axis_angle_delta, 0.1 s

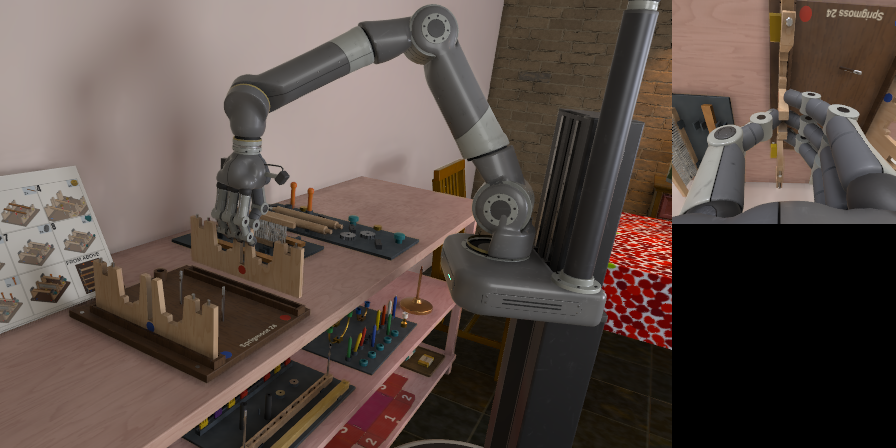R 613 53 160, 0 0 -100, 45 89 0, 1, tips 0 -15 175, 30 8 178, 0 9 177, -30 8 178. Base. Camera 374 1137 543, 4 -95 -30, -99 -6 9

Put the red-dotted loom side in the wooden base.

position: 0.0 0.0 -0.2; rotation: 0.90 -0.44 0.00 0.5; gripper: 0.0; thumb: 0.0 2.7 -1.5; index: 0.0 -1.6 -0.7; middle: 0.0 -1.3 -0.6; ring: 0.0 -1.8 -0.9
base: 0.0 0.0 0.0
